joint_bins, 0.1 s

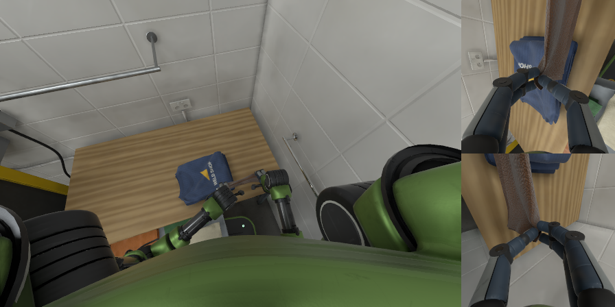R joints 0 -31 126 0 -93 -10, 362 -205 998, 65 13 -75, 73 14 67, 0, tips 0 -9 146, 12 7 147, -12 7 147. L joints -58 -18 117 -1 -94 65, 324 -11 999, 69 3 -73, -72 -13 -68, 0, tips 0 9 144, 12 -6 148, -12 -8 145. Torso joints 819. Base. Head -8 62. Camera 96 -14 1806, 46 -6 -88, -14 -99 0

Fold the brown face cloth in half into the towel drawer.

130 128 128 128 128 126 0 128 128 128 128 128 128 128 128 128 127 129 127 128 128 129 0 128 128 128 128 128 128 128 128 128 128 121 149 129 128 128
